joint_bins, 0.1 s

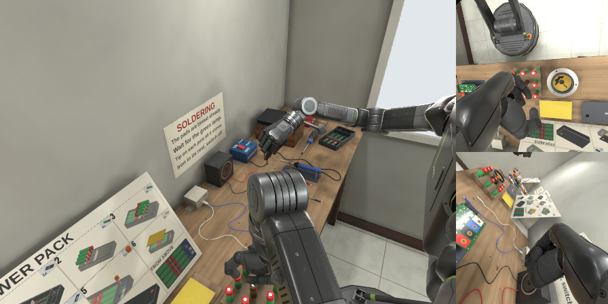R joints 53 37 -45 98 89 -54 -55, 527 -62 955, 38 34 -86, 2 93 37, 0, tips 25 43 80, 18 46 124, 6 44 75, -10 40 66, -22 39 60. L joints 48 76 -26 127 -93 106 78, 361 389 1012, 61 36 -70, 55 44 71, 9, tips 18 -30 106, 18 -65 107, 6 -43 74, -10 -40 66, -22 -38 60. Torso joints 279. Base. Camera 200 607 1487, 49 -67 -56, -83 -55 -7

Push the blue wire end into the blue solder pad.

127 128 128 127 128 128 127 0 128 128 128 128 128 128 128 128 128 128 128 128 128 128 128 132 120 119 124 130 127 143 27 128 128 128 128 128 128 128 128 128 128 128 128 128 128 128 129 128 128 128
